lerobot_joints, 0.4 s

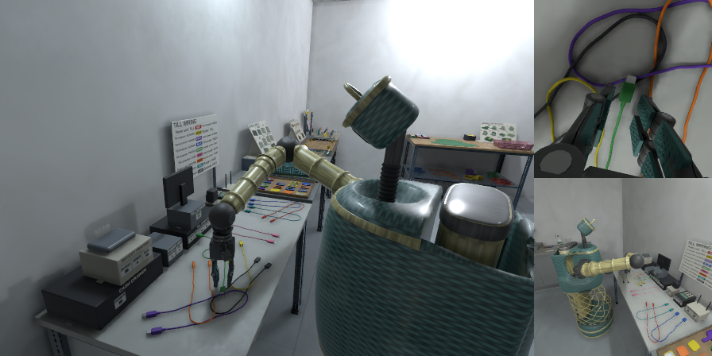R joints 107 15 74 120 -79 -69 -29, 496 145 840, -4 6 -100, 77 64 0, 32. Torso joints 520. Base. Camera -106 699 1474, 58 -76 -31, -79 -61 2
{"j1.pos": 107.3, "j2.pos": 15.2, "j3.pos": 74.4, "j4.pos": 120.3, "j5.pos": -78.6, "j6.pos": -68.9, "j7.pos": -29.0, "grip.pos": 29, "t1.pos": 519.6, "forward.pos": 0.0, "left.pos": 0.0, "turn_left.pos": 0.0}

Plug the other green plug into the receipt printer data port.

{"j1.pos": 105.4, "j2.pos": 15.3, "j3.pos": 73.5, "j4.pos": 120.1, "j5.pos": -80.1, "j6.pos": -68.2, "j7.pos": -29.5, "grip.pos": 29, "t1.pos": 520.6, "forward.pos": 0.0, "left.pos": 0.0, "turn_left.pos": 0.0}
